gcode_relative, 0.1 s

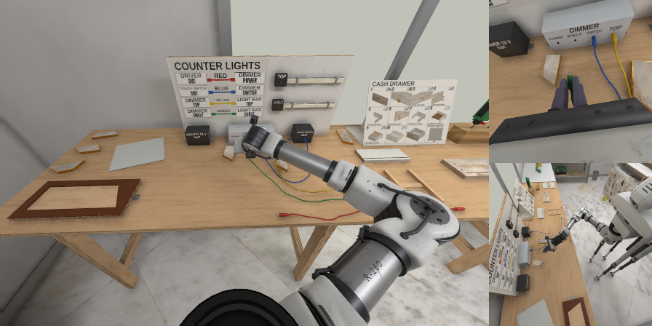R 829 -51 86, 74 8 -67, 10 -99 -1, 10. Base. Head -4 41. Camera 254 -6 509, 75 -5 -66, -7 -100 0

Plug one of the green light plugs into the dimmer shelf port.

G91 G1 X20.3 Y-1.9 Z-10.4 A-0.1 B0.0 C-2.1 S0.1
